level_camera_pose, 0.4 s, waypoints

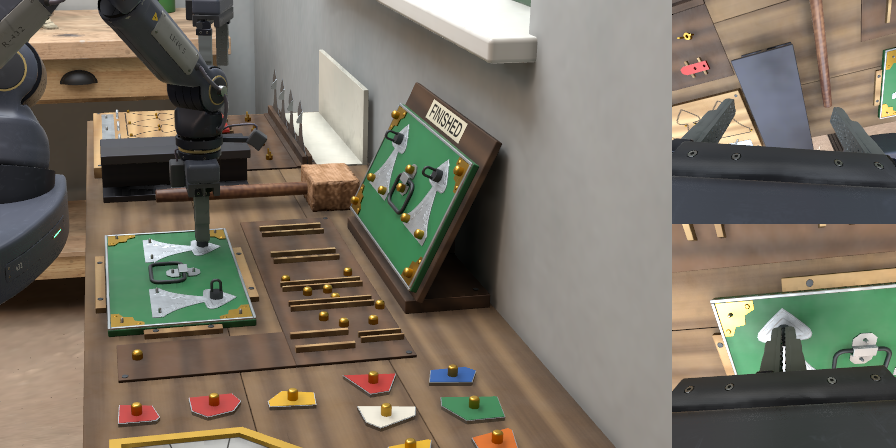R -199 558 1584, 0 100 0, 21 0 -98, 3. L -208 362 1903, 0 100 0, -13 0 -99, 110. Base. Camera 590, 0 32 95, 100 -1 0
R450639646500600500521500402003 L448590726500600500487500401110 B500500500

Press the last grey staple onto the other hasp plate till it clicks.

R450643646500600500521500402000
